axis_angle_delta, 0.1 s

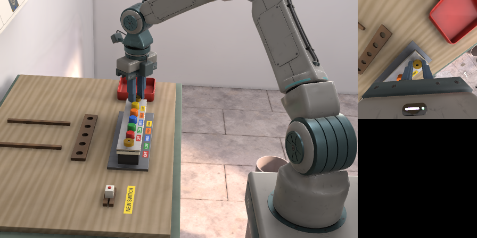R 448 -427 959, 0 0 -100, -66 -75 0, 23. Base. Camera 378 915 1661, -3 -87 -50, -100 1 5

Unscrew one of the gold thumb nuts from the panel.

position: 0.0 0.0 0.1; rotation: 0.00 0.00 -1.00 24.0; gripper: 3.8
base: 0.0 0.0 0.0
